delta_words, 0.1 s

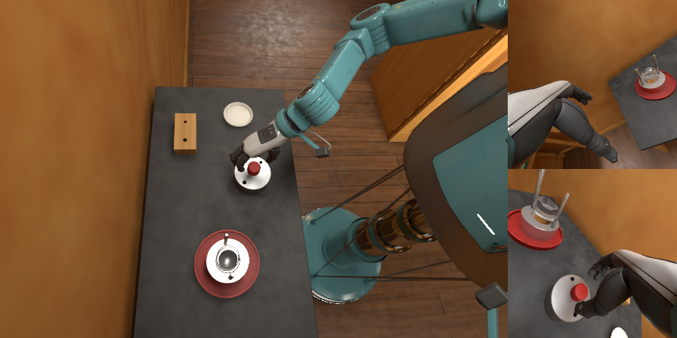R 78 630 304, 0 100 0, -97 0 -26, 58, tips 15 10 125, 24 83 125, 6 83 125. L 210 443 -96, 0 100 0, 96 0 28, 96, tips 15 12 123, 21 -106 124, 4 -106 125. Base. Camera 742, 11 91 41, 99 -12 0

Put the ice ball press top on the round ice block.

R down 25 close 8t501503500i500496500m500496500 L right 0
